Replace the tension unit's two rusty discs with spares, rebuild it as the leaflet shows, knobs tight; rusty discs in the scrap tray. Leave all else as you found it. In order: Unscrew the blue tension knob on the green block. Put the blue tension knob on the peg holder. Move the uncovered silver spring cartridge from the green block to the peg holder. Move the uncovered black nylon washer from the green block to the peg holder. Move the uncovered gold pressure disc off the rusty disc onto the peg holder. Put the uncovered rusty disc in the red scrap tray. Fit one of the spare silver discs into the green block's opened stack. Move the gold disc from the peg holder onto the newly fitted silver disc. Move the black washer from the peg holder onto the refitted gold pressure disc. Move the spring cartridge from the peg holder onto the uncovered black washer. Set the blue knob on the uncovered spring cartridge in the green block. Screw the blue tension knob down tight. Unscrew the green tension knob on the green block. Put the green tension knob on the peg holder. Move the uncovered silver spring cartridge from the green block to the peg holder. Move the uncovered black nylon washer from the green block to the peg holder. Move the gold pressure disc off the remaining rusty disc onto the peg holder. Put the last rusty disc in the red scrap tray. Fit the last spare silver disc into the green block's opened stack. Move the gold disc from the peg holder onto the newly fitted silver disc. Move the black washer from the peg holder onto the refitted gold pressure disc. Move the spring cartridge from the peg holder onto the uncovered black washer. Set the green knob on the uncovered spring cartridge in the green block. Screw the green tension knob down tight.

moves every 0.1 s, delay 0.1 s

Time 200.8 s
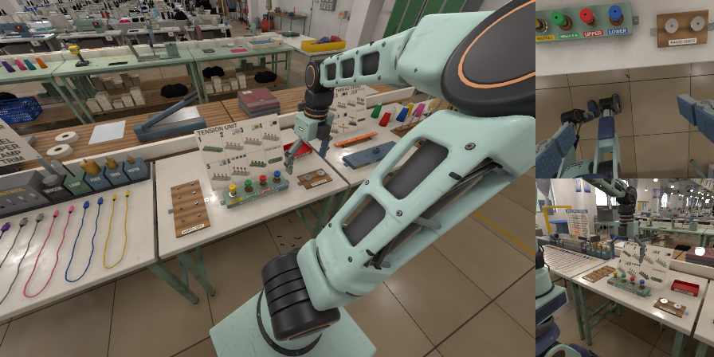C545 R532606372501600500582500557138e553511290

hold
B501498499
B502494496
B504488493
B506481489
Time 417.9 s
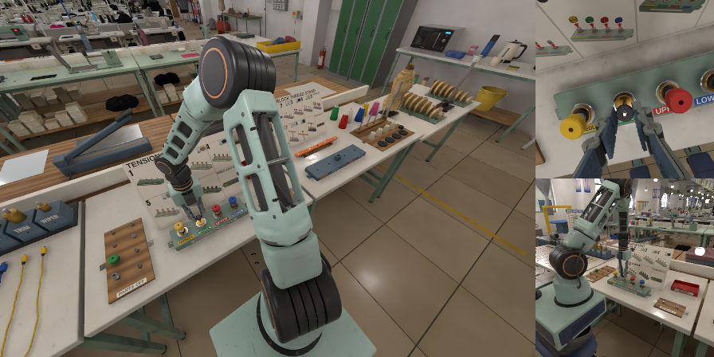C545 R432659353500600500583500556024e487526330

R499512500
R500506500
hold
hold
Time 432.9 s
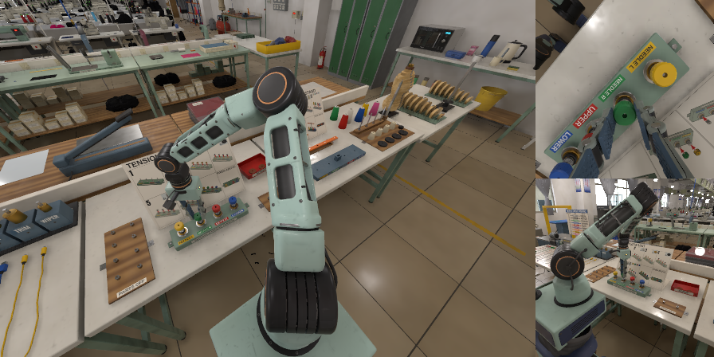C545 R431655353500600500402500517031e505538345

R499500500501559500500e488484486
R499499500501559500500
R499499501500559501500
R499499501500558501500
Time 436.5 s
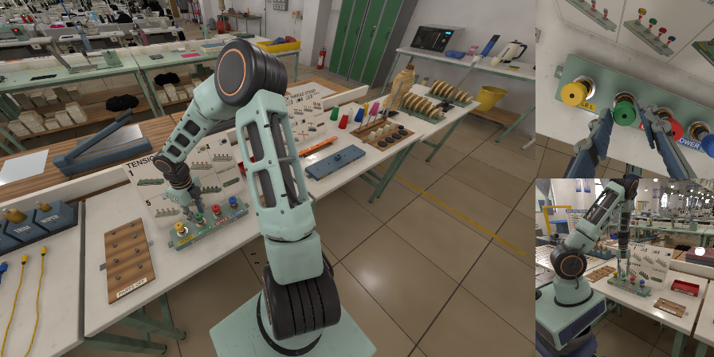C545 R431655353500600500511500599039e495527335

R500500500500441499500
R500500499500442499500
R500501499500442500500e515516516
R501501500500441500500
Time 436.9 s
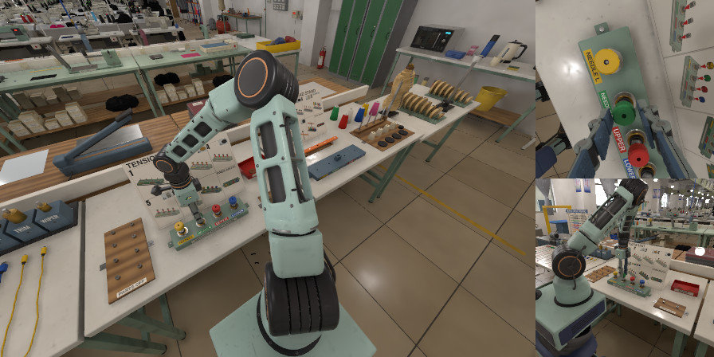C545 R431655353500600500438500578039e500531339

R501501500500441499500
R499500500500442499500e512517514
R499500500500442500500
R501501500500441500500
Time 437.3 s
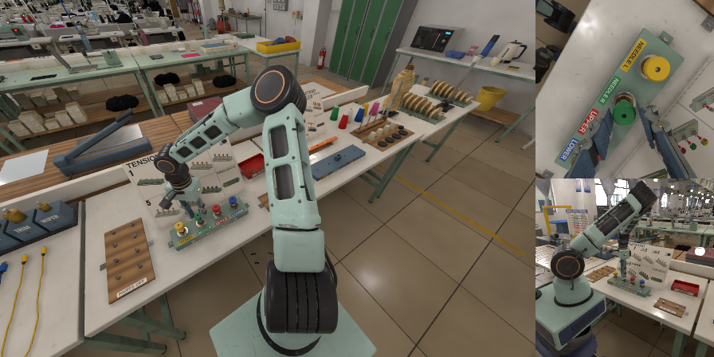C545 R431655353500600500401500488039e507541347

R501501500500446500487e510517510
R500500500500467500500
R500500500
hold
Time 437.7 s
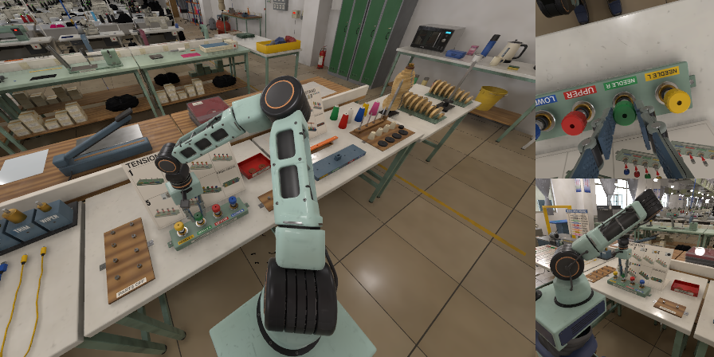C545 R431655353500600500420500440031e510545350

hold
hold
R500499500500525500500
R500499500500550500500e491486491
R500499500500557500500
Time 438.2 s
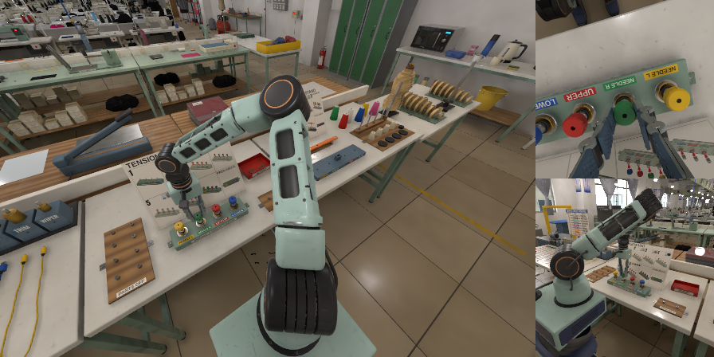C545 R431655353500600500407500463031e508542348

R500499500500559500500
R499499500500559500500e488483488
R499499500500558500500
R499499500500559501500
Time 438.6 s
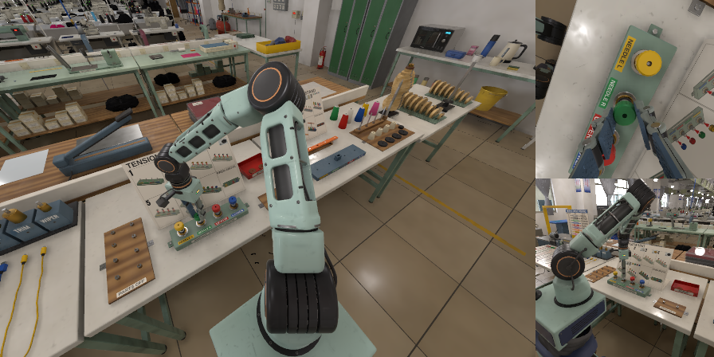C545 R431655353500600500413500549031e503535343

R499499500500559501500
R499499500500558500500e487487486
R499499500501559500500
R499499500500559500500
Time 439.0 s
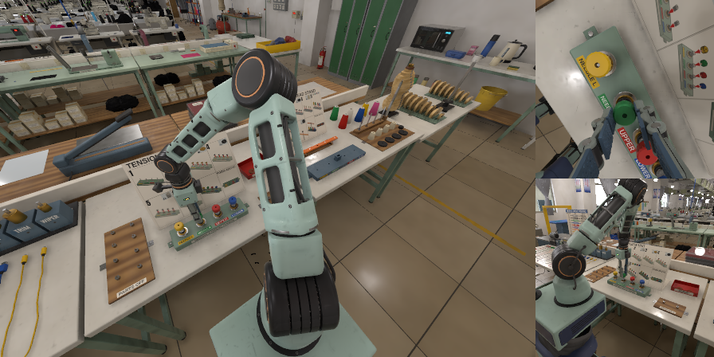C545 R431655353500600500484500599031e496528336

R499499501500558501500
R499499501501558501500e487490485
R498499501500558500500
R498499501500558501500
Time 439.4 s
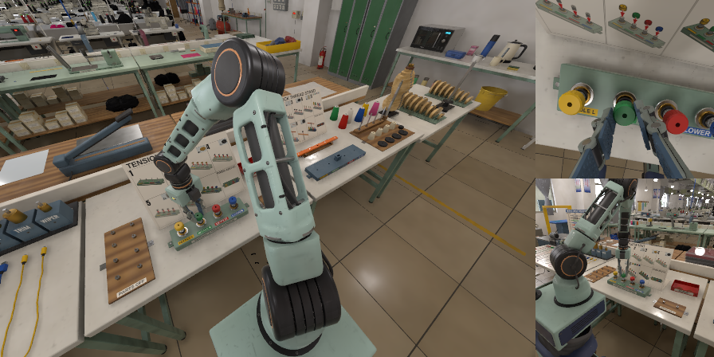C545 R431655353500600500567500574031e490524330

R498499501501559501500
R498499501501559501500
R498498501500558501500e488494486
R498498501501559501500
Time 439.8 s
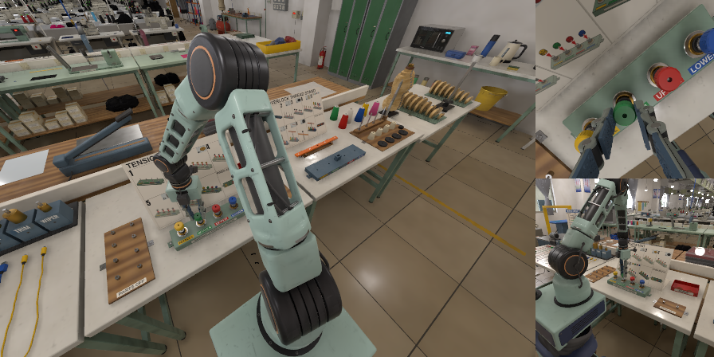C545 R431655353501600499600499505031e485522324

R498498501501558501500
R498498501501559501500
R498498501501558501500e489497487
R498498501501559501500
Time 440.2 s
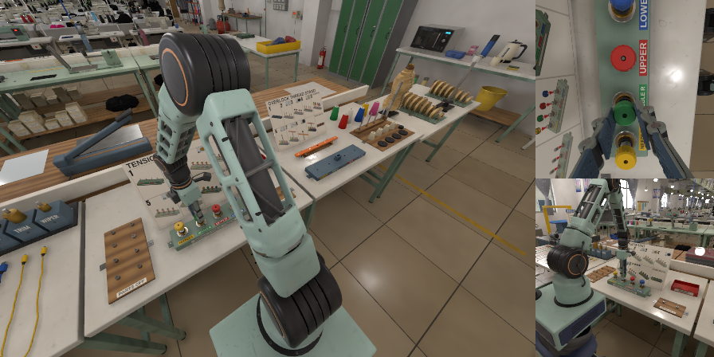C545 R432655353501600499557499418031e478520317

R498498501501554501500
R498498501501533501500
R498498501501507501510
R498498501501477500508
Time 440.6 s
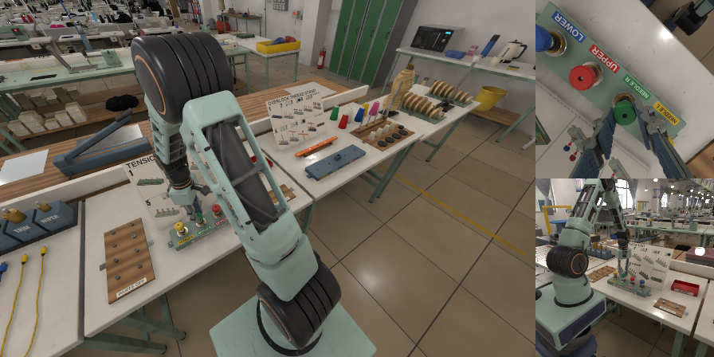C545 R432655353501600499498499400031e474519313

R500499500501452500500
R502501499500443499500
R501501500500442499500e515503516
R500501500500441500500
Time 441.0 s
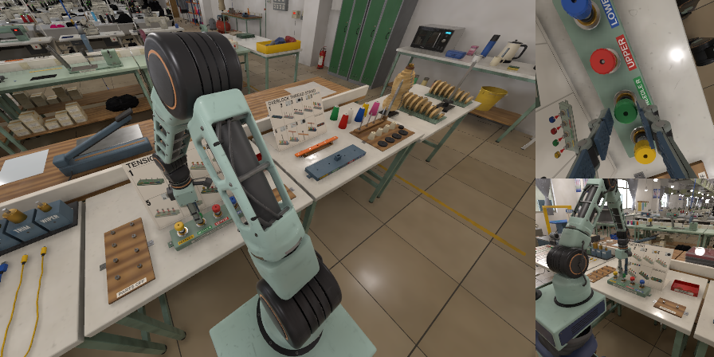C545 R431655353500600500563500422039e479520318

R501500500500442500500
R501500499500441499500
R500501500500442499500
R500501501500441499500e516507517
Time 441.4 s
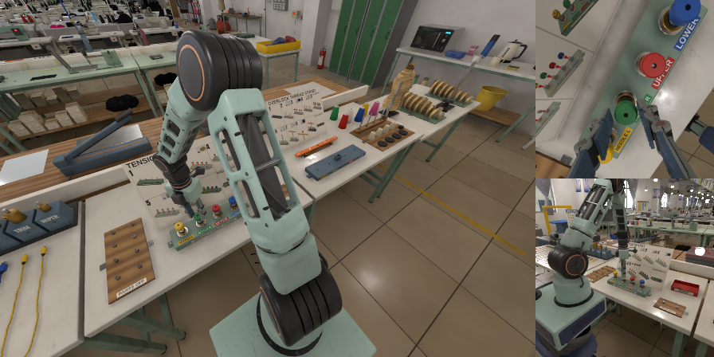C545 R431655353500600500599500489039e484521323

R500500500500441500500
R500500500500442500500
R500500500500441499500
R501501499500441499500e515511517
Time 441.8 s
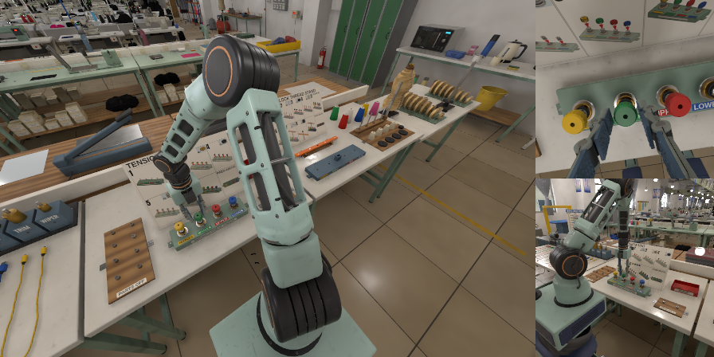C545 R431655353500600500562500579039e492525331

R500500500500442500500
R500500500500441500500
R500501500500443499500
R500501500500443499500e514515516
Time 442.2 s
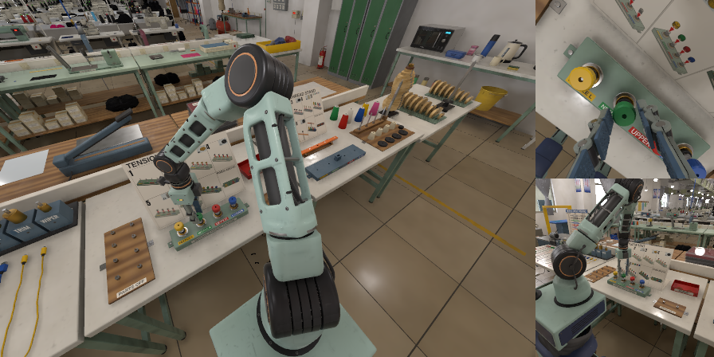C545 R431655353500600500476500597039e498530338

R500500500500442500500
R501500500500441500500
R500501499500442499500e513517514
R500501499500442499500
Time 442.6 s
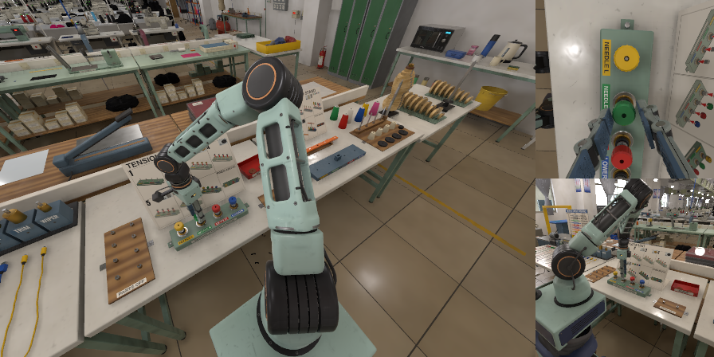C545 R431655353500600500415500552039e503535343

R500500500500442500500
R500500500500442500500e511517512
R501501500500446500487
R500501500500466500500
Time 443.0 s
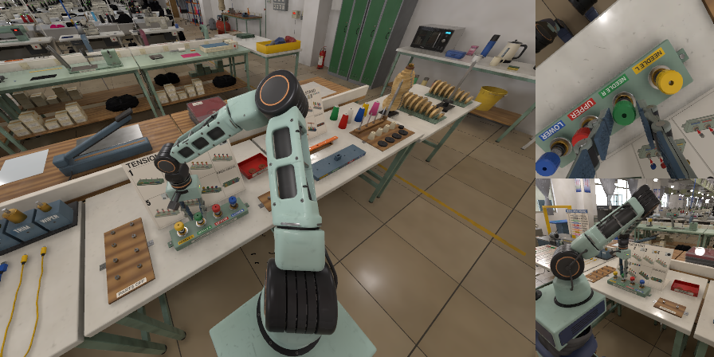C545 R431655353500600500406500466039e508543349

R500500500
hold
hold
hold
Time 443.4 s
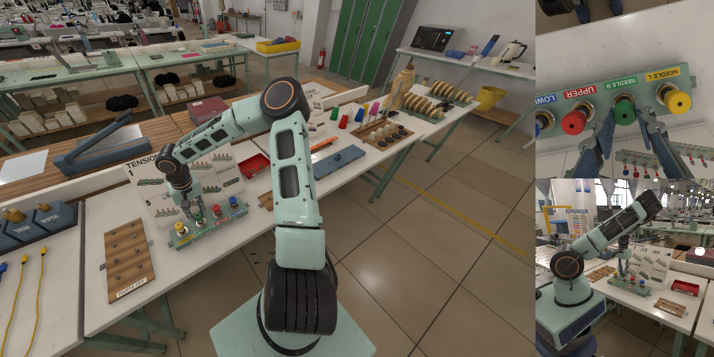C545 R431655353500600500420500440031e510545350

R500500500500525500500
R500500500500550500500e492487492
R499500500500558500500
R499500500500558500500
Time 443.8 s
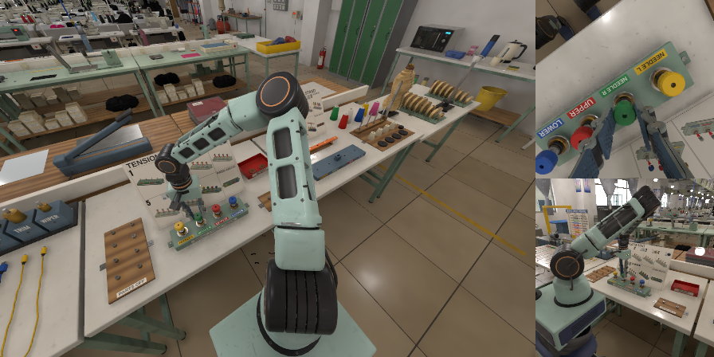C545 R431655353500600500401500484031e508542348

R499499500500558500500e489483487
R499499500500559500500
R499499500500559500500
R499499500501559500500e487485486
